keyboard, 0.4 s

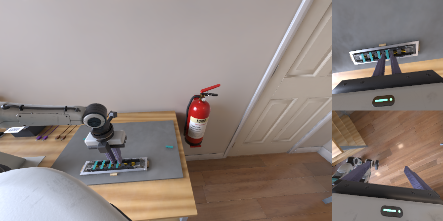R 463 266 -52, 0 100 0, 85 0 -52, 128. L -221 493 285, 0 100 0, 100 0 6, 18. Base. Head 31 37. Camera 560, 0 60 80, 100 0 0

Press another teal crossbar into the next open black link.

L> d47 r4 w21 e20 z6
